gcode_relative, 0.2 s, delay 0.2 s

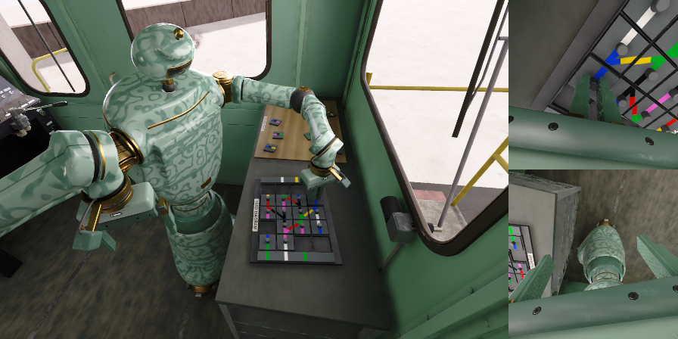R 363 -340 250, 0 1 -100, -64 -77 -1, 110. L 570 108 44, 0 -1 -100, -57 -82 1, 11. Base. Camera 707 -410 662, -43 58 -69, 83 56 -5

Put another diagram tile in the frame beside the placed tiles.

T2 G91 G1 X0.4 Y0.5 Z-1.2 A0.0 B0.0 C0.0 S0.0
